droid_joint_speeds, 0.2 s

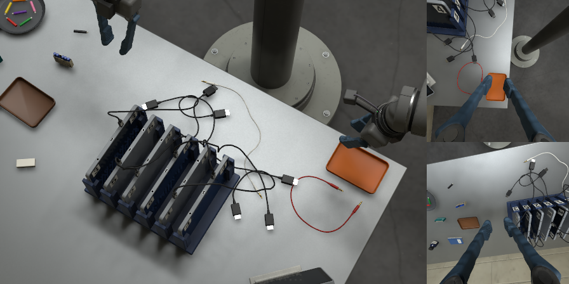R joints 135 41 -128 111 -98 81 -134, 530 -218 1097, 25 -4 -97, 16 99 0, 30. L joints 93 62 -87 92 -104 110 -109, 520 328 1030, -8 -33 -94, -97 25 0, 28. Camera 1143 287 2444, -33 -15 -93, -37 93 -2

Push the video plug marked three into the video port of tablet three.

done
